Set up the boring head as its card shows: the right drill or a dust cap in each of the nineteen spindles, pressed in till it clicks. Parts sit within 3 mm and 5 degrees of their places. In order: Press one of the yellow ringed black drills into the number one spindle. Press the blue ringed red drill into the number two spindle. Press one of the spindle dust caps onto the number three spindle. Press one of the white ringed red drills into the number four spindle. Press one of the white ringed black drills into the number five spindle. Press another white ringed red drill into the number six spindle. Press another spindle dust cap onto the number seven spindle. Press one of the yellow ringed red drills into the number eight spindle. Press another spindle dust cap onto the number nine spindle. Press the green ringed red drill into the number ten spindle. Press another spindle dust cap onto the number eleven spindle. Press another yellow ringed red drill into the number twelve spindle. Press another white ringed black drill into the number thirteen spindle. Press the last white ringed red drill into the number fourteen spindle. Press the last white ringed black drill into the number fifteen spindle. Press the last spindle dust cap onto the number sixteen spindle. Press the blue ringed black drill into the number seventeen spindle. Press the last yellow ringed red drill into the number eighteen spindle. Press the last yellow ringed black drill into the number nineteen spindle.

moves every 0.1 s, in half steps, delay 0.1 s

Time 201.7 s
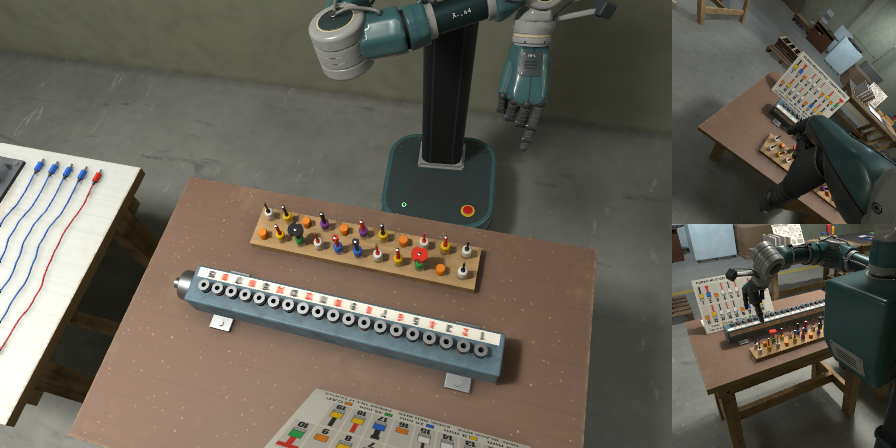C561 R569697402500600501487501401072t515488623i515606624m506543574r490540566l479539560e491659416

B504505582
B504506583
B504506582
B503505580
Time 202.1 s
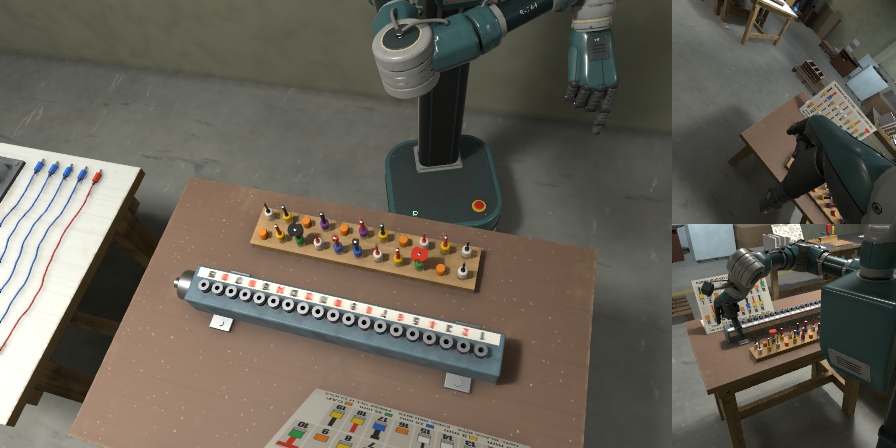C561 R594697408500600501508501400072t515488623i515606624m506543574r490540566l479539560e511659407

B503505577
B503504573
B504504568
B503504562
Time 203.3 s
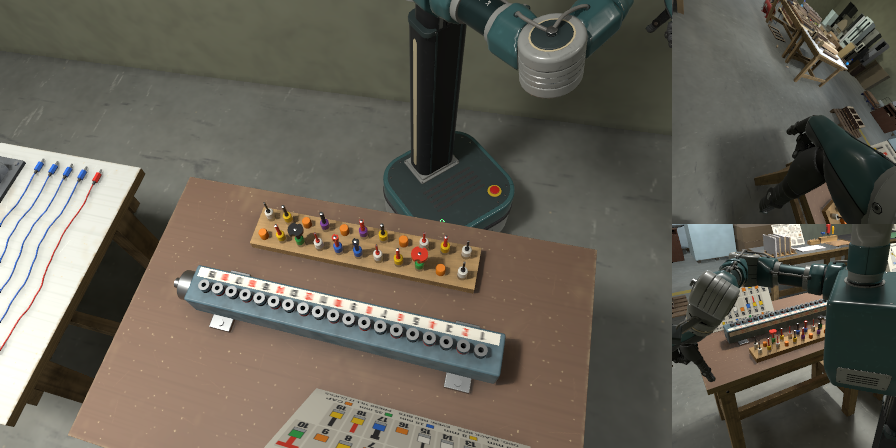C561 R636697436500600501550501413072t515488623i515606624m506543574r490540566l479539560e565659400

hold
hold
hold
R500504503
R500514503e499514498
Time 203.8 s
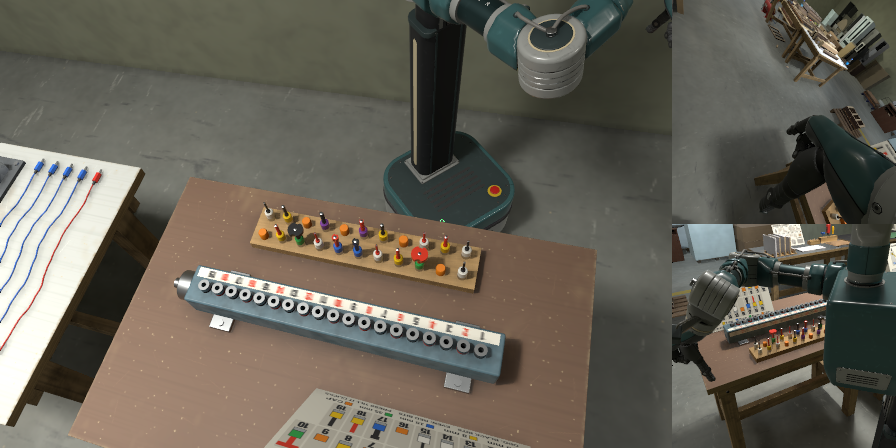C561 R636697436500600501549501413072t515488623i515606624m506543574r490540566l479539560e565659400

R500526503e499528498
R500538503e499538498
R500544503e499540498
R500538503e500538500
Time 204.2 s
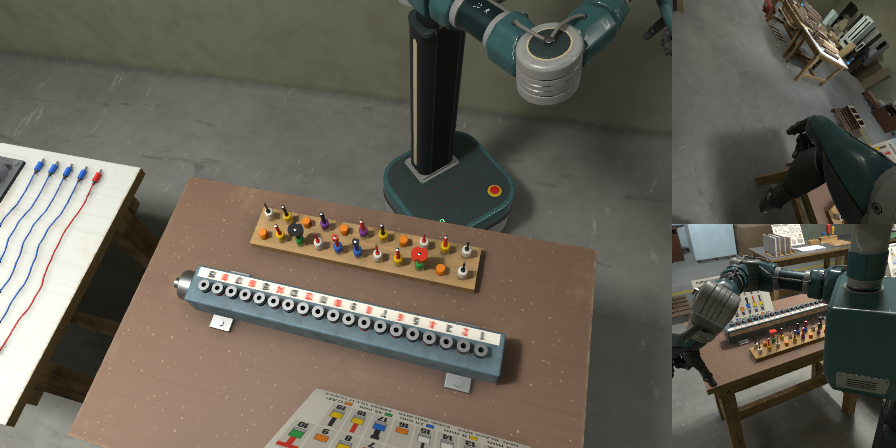C561 R636702436500600501549501413072t515488623i515606624m506543574r490540566l479539560e565664400

R500536503e498536501
R500540503e498540501
R501544502e499546498
R500538500e499542498
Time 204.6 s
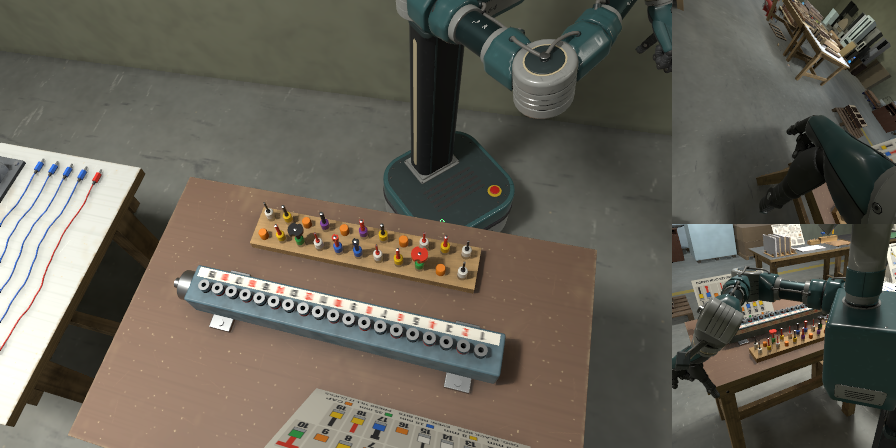C561 R636712436500600501549501413072t515488623i515606624m506543574r490540566l479539560e565675400

R500530503e499534498
R500530503e500532500
R500532503e498532501
R500538503e498538501
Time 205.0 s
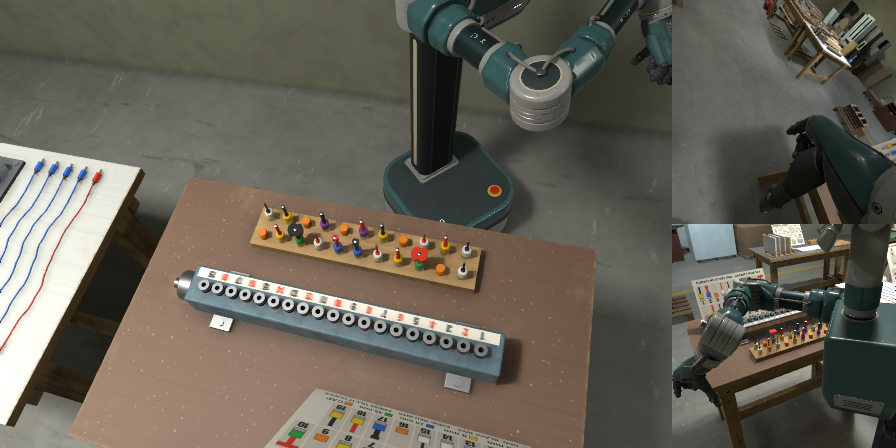C561 R636718436500600501549501413072t515488623i515606624m506543574r490540566l479539560e565680400

R500540503e500544500
R500538503e500542500
R500540503e500542500
R500538503e498538501
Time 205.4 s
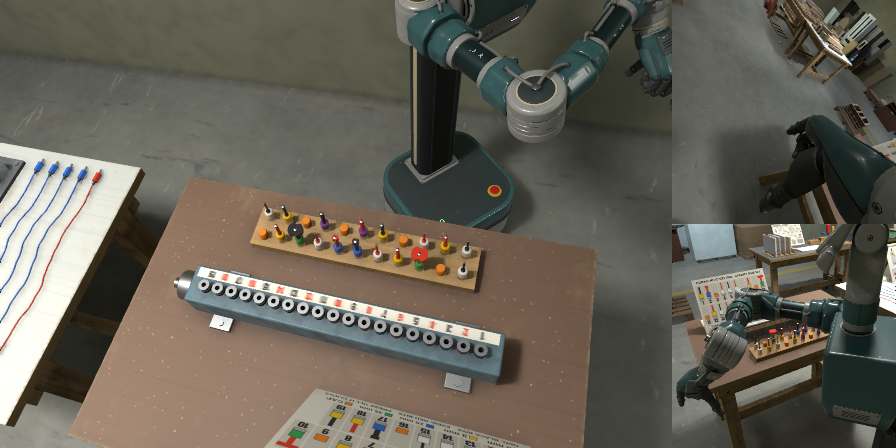C561 R636727436500600501549501413072t515488623i515606624m506543574r490540566l479539560e565688400

R500528503e498532501
R500512500e501522502
Re500508500
R500500503
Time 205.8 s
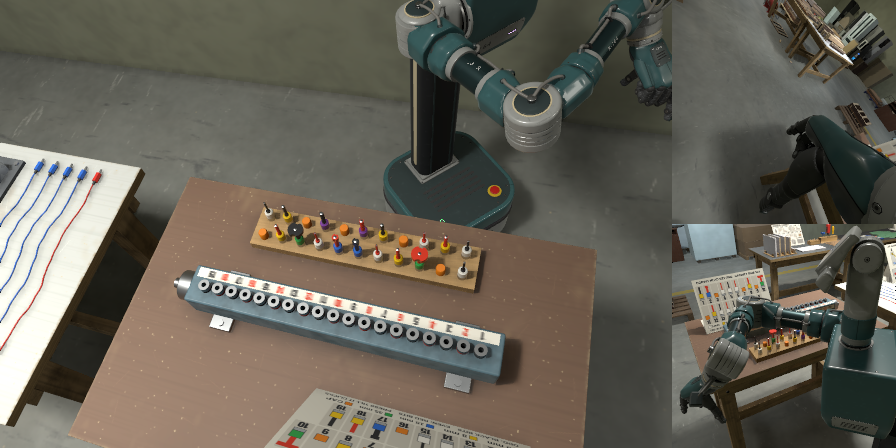C561 R636733436500600501549501413072t515488623i515606624m506543574r490540566l479539560e565695400

hold
hold
R475502487t500501500i500499500e470478487
R448502471t500506502i500494502e435452474
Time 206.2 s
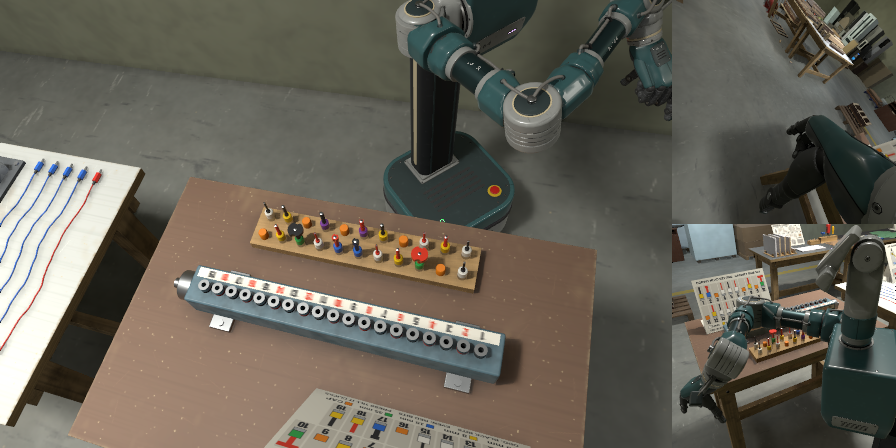C561 R636733436500600501549501413072t515488623i515606624m506543574r490540566l479539560e565695400

R424500455499502498500t500511501i500489501e404434469
R410500449502504499500t500515501i500485501e389450470
R403500444i500489500e377482469
R402502442500504500500t500510500i500490500e376506473
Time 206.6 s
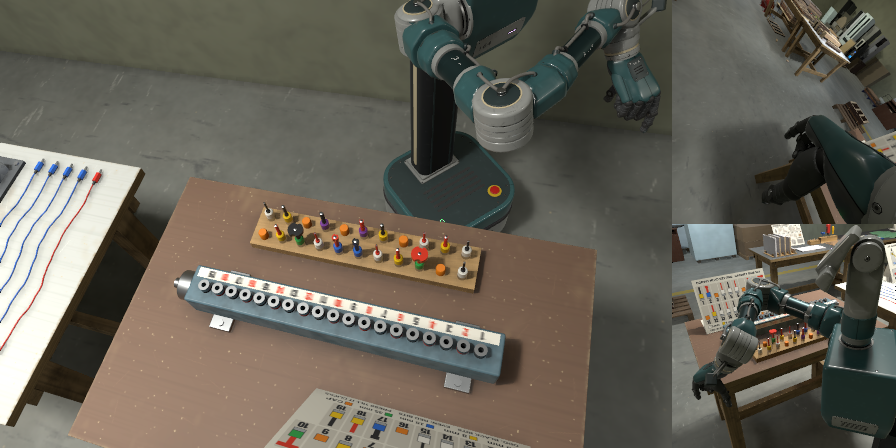C561 R622733427501600500548500412054t515499625i515593626m506543574r490540566l479539560e546684394

R402504445500504500500t500512500i500488500e374514483
R401502448500504500500t500512500i500489500
R401502451500504500500t500510500i500489500
R400502452500504500500t500509500i500489500
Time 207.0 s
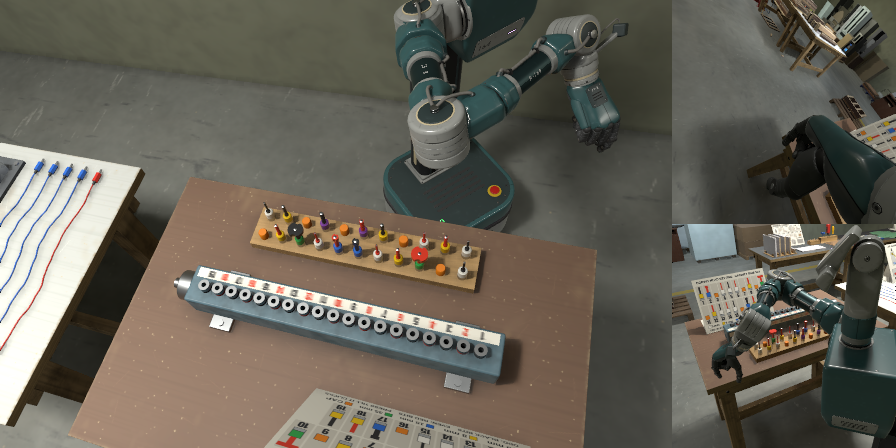C561 R601734414502600501546500411033t515513625i515579626m506543574r490540566l479539560e519686389

R400502455500506500500t500509500i500495500
R397502458500506500500t500499500
R396502460500504500500t501509498i501488497m500500499r500500499l500500499
R393502463500504500500t500502500i500497500m500501500r500501500l501500500
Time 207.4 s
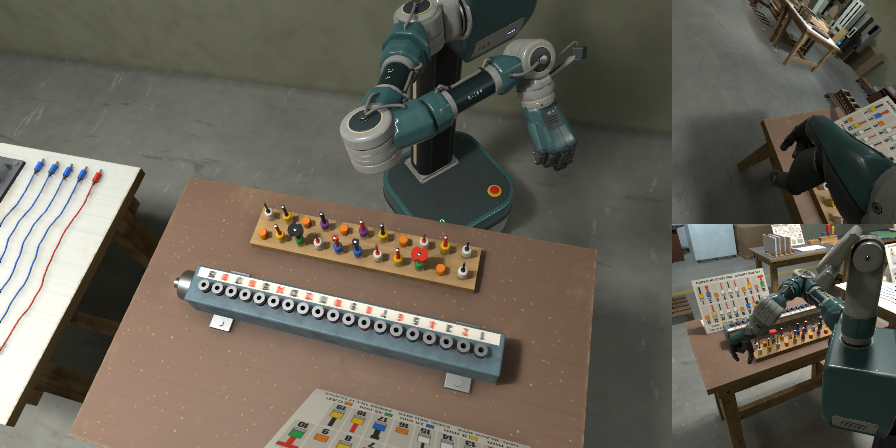C561 R579734403503600501543500410020t515522625i516571626m506543574r490540566l479539560e490692395

R393502469500506500500t500510498i500492498m500500499r500500499l500500499
R393502472500506500500t501521494i502482494m500500497r500500497l500500498
R393502474500506500500t499499501i499503501m500500501r499500500l500500501
R390502477502506499500r500500501l500500501
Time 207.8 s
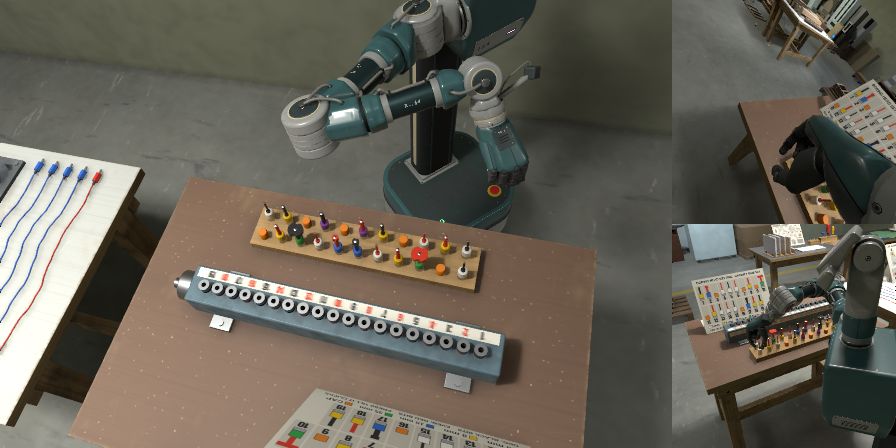C561 R553735394504600501539500408000t516538621i517554622m506543572r490540564l479539558e456700418

R389502483502506499500t499488503
R387502487500506500500
R387500490499506498500i500502500e447528634
R387500492500506497500e460530631
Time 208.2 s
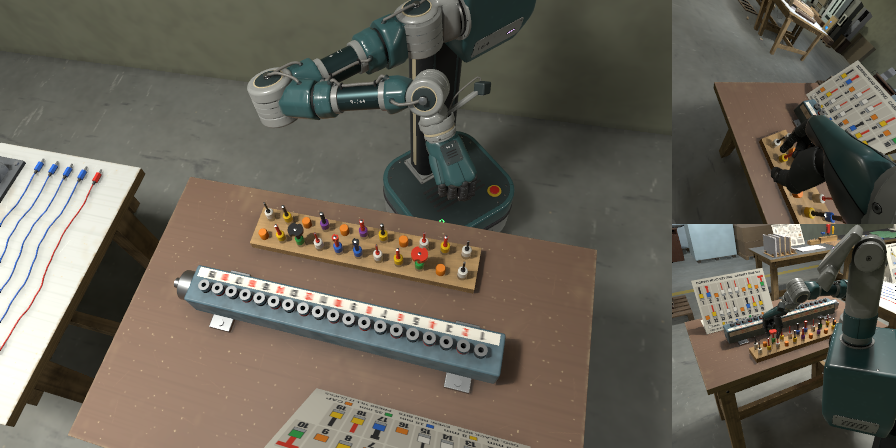C561 R532735390505600502535500406014t515526625i515567626m506544575r490540566l478539559e444704438

R388502497e473528622
R388504502500504500500e484526615
R389502507500506500500e493526604
R389502510500506500500e502520591
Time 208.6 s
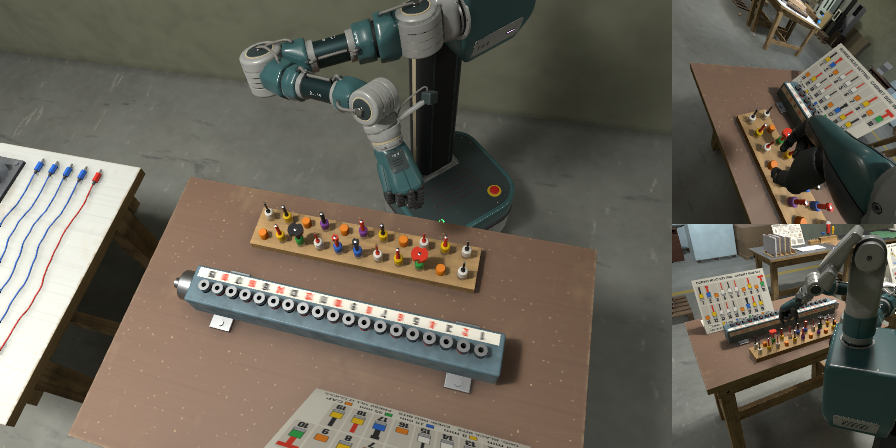C561 R508736388507600502532500405015t515526624i515568626m506544575r490540566l478539559e437710464

R389502512500504500500e507522581
R390502517502504499500e509522574
R390502519502504499500e511524562
R390502519501504502500e512532548
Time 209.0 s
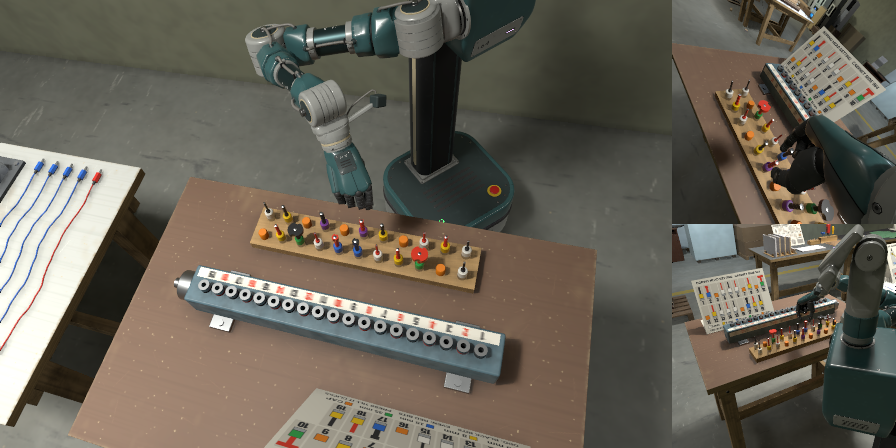C561 R483736390508600502529499404015t515526624i515568626m506544575r490540566l478539559e437715482

R391502518501504502500e512530535
R392504520500504500500
R392506520
R395510520500502500500
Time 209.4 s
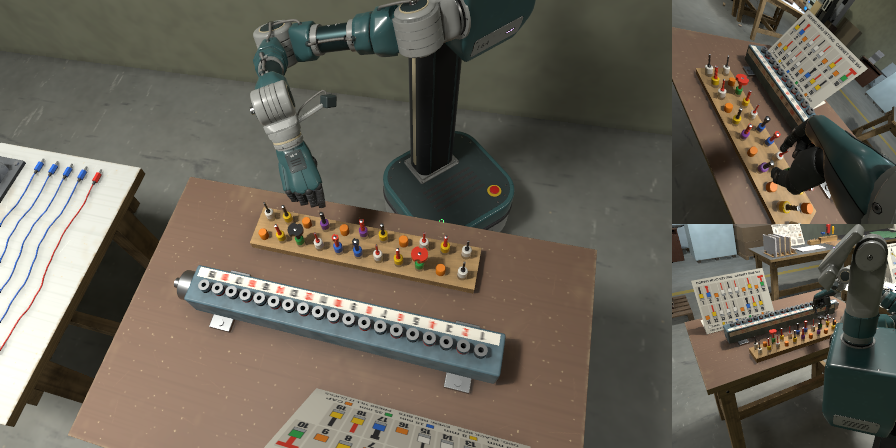C561 R456737395509600501525499403015t515526624i515568626m506544575r490540566l478539559e440720493

R417518514503502500500
R443522510501502502500e503510503
R471516504e502512499
hold
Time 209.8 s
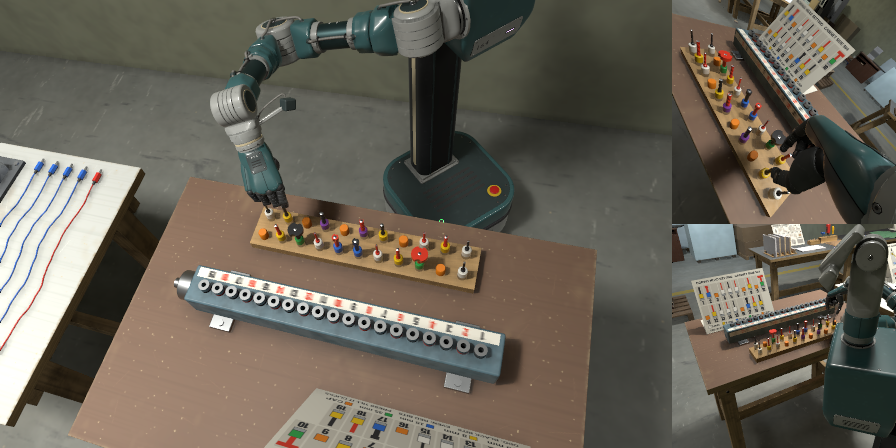C561 R441740397509600502524500403015t515526624i515568626m506544575r490540566l478539559e441721494

R503500500
hold
hold
hold
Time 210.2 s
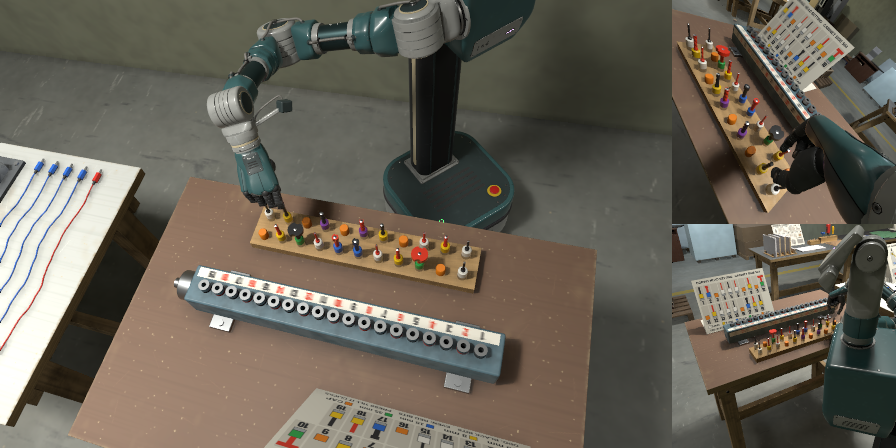C561 R439741397508600502524500403015t515526624i515568626m506544575r490540566l478539559e441722494

R504498499
R506498498
hold
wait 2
R503514500
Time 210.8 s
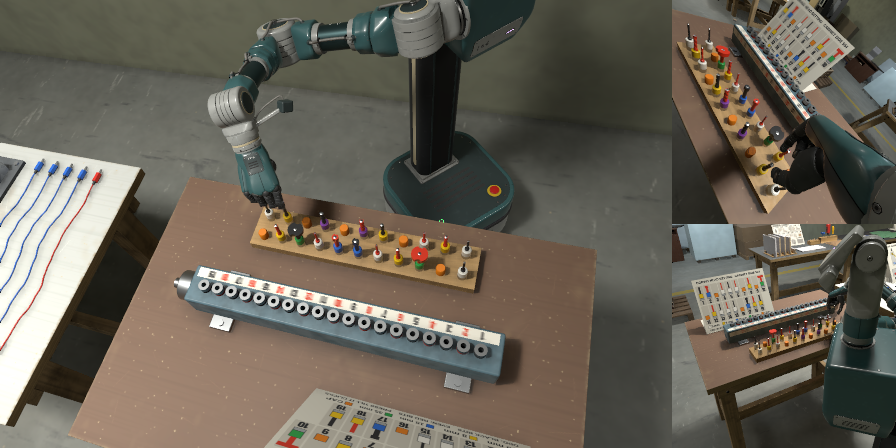C561 R440741397508600502524500403015t515526624i515568626m506544575r490540566l478539559e441722494

R502530499
R500548500502500499500
R500560500
R502564499
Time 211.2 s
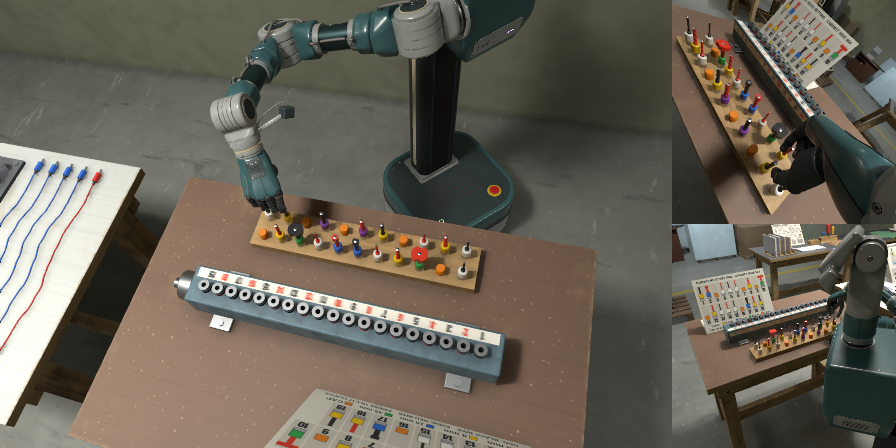C561 R439747397509600502524500403015t515526624i515568626m506544575r490540566l478539559e442723495

R503560500e510526505
R503546500
R503532500
R503516500
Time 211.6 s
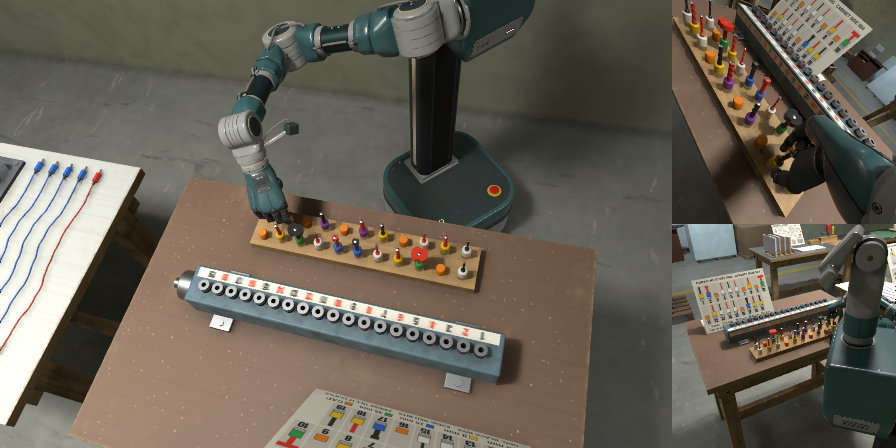C561 R439759397509600502524500403015t515526624i515568626m506544575r490540566l478539559e443728497

hold
hold
R502500499t500504500i499497500
Rt500506500i500495500
R502502499i500494500
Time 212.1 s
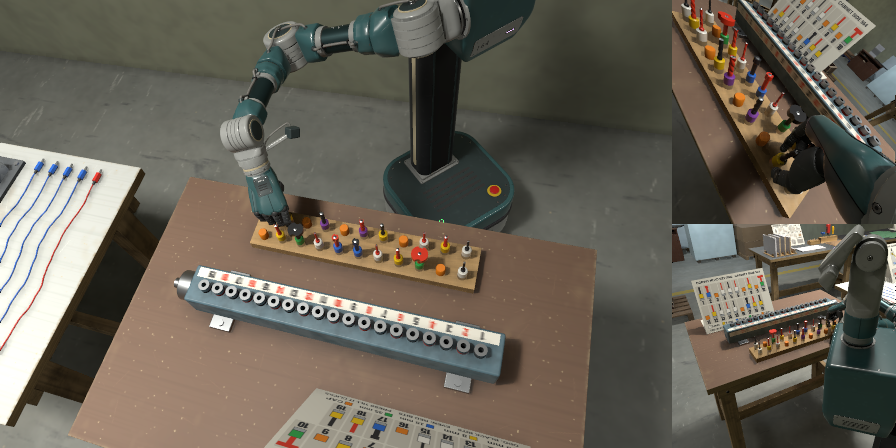C561 R439762397509600502524500403014t515527624i515567626m506544575r490540566l478539559e444729497

R502502499t500505500i501494500
Rt500499500
Rt501510497i502489497m500500499r500500499l501500499
Rt502521492i503480492m500500497r500500497l501500497
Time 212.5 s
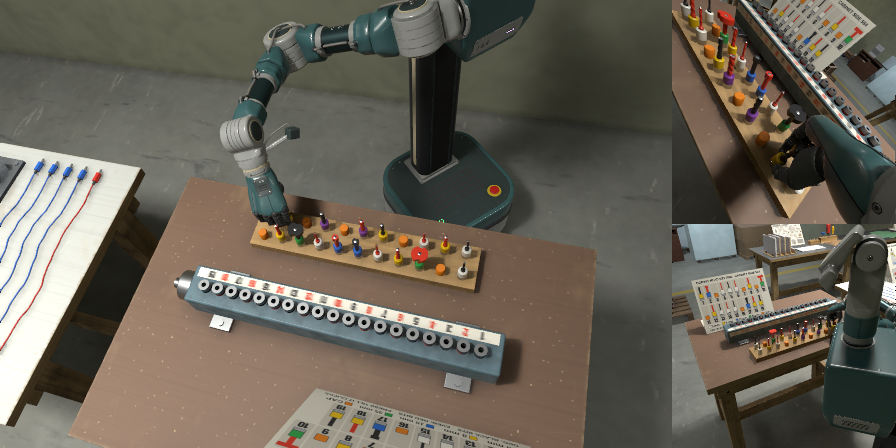C561 R439762397509600502524500403008t515530625i516563626m506544574r490540566l478539559e444729497

Rt503529488i504473488
R503494500m500500497r500500497l501500497
R503484500t503528489i504473488m500500497r500500497l501500498
R503462500t505527489i502473487m500500497r500500497l500500498
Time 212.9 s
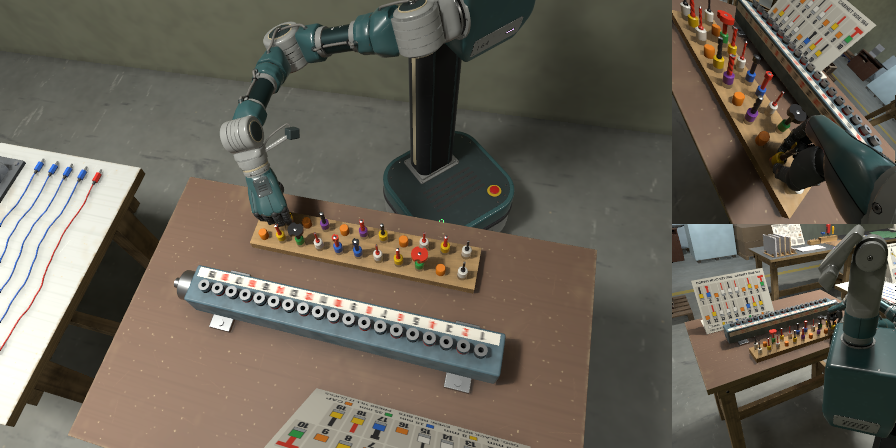C561 R439762397509600502524500403004t514533624i519561626m506544571r490540563l479539556e444729497

R506438498t507527489m500500497r500500497l500500498
R515416487e485472476
R530408474t508528489m500500497r500501497l500501498e481472460
R553424454e481474451
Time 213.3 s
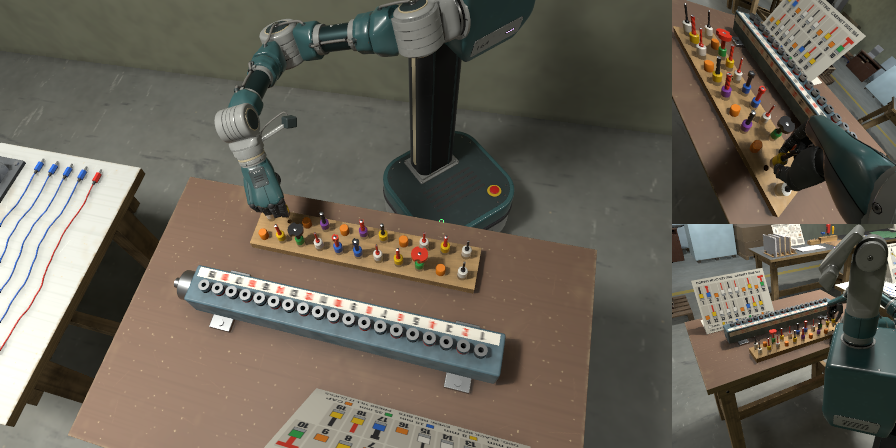C561 R440750396509600502524500403005t513532624i515561625m506544568r491540559l479539554e442724495

R571448438i505474488m500500497l500501498
R580470427t504529488m500500497r499501499l500501499
R583484425
R586492425498500501500e491480423
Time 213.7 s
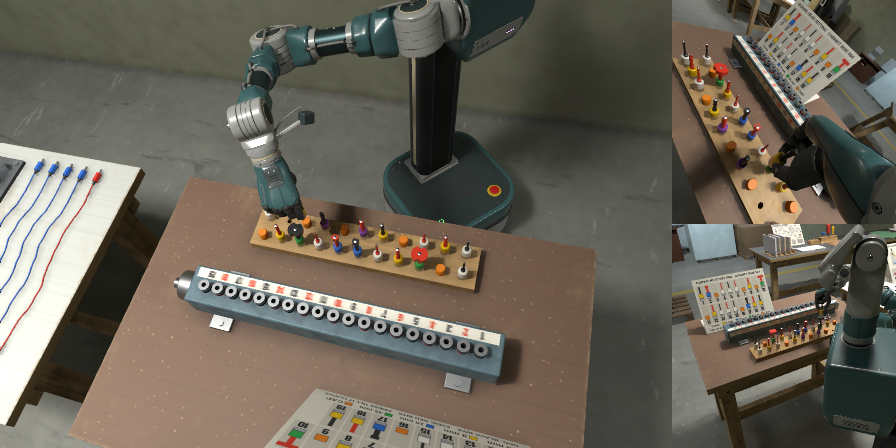C561 R453738384509600503524501403005t517532624i516560625m506544564r490541557l479541552e438718483

R587494426m500501499r500502499l500501499e496482416
R586492425e499478416
R586494425e505474411
R586494425e510474409
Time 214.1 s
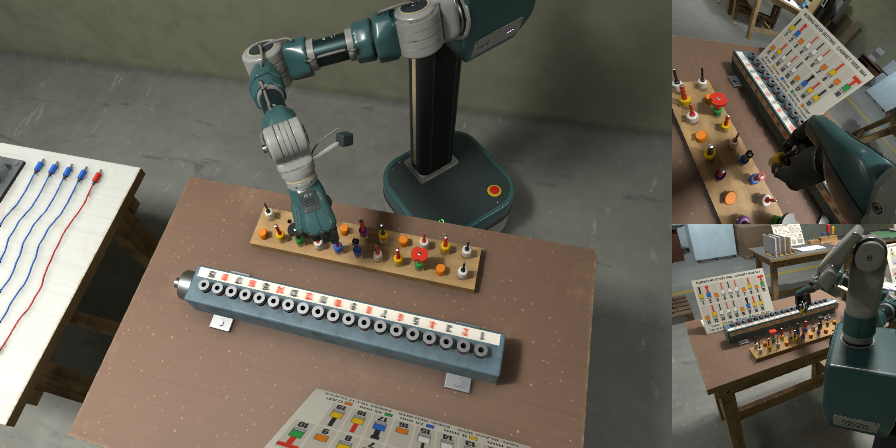C561 R472736368508600503524501403006t517532624i516560625m506545563r490543556l478542551e437713465

R584492426e516472409
R584492426e523476408
R584492426
R584492426
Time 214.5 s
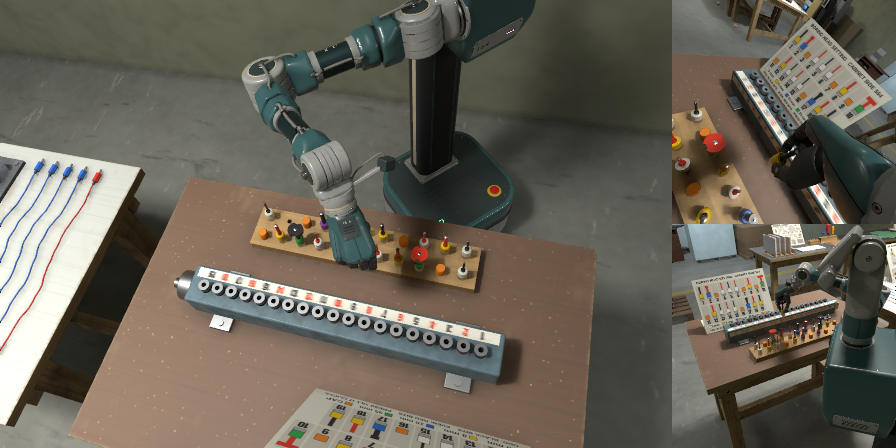C561 R490735352509600503524501403006t517532624i516560625m506545563r490543556l478542551e441707445

R586492428t502529488
R584492429
R584492429
R583492428e563478421
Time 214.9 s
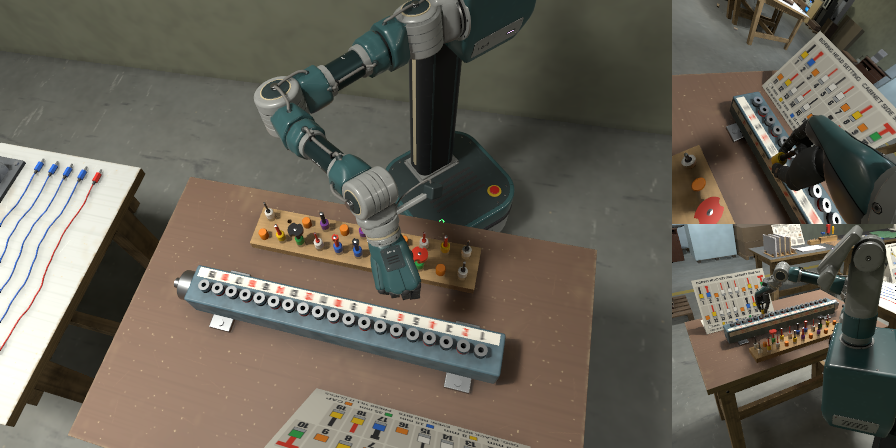C561 R511734335509600503524501403006t516532624i516561625m506545563r490543556l478542551e454701420

R583492428e567476425
R584492429496502501500
R581500432
R566506445498500501500
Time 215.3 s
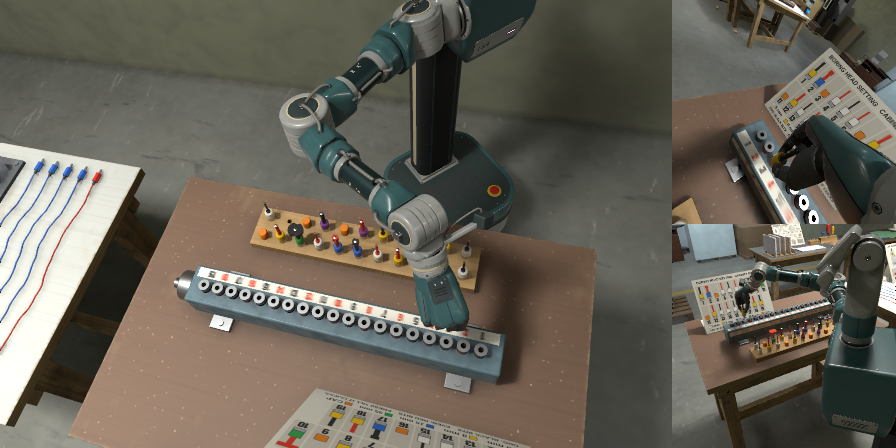C561 R527733321508600503524501403006t516532624i516561625m506545563r490543556l478542551e466697408

R545512461
R523508480
R507502496
hold
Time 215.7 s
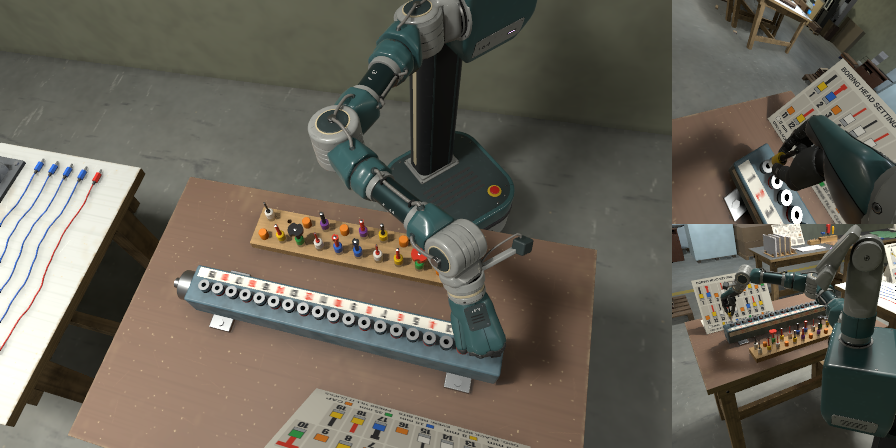C561 R538736311508600503524501403006t516532624i516561625m506545563r490543556l478542551e478697400

hold
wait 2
R501496504
R500496506
hold
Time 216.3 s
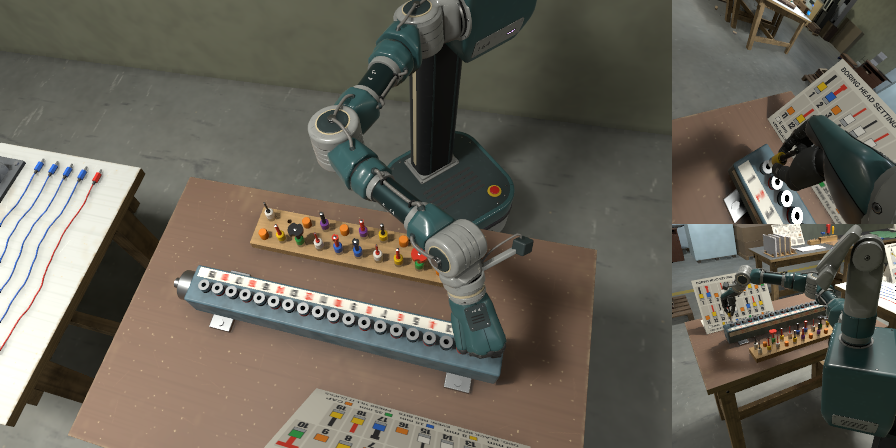C561 R537736311508600502524500403006t516532624i516561625m506545563r490543556l478542551e477697400

hold
hold
R500500503
R500502503
R500506503
